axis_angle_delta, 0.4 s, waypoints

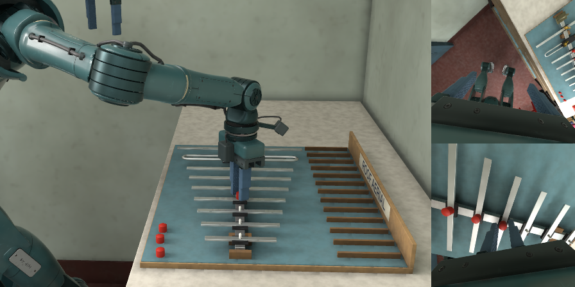R 368 -506 57, 0 0 -100, -22 -98 0, 23. L 352 -10 337, 0 0 -100, 0 -100 0, 110. Base. Camera -374 -1314 564, 60 72 -34, 77 -64 0

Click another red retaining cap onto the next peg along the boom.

right position: -1.8 0.2 2.0; rotation: 0.17 0.12 0.98 0.3
base: 0.0 0.0 0.0
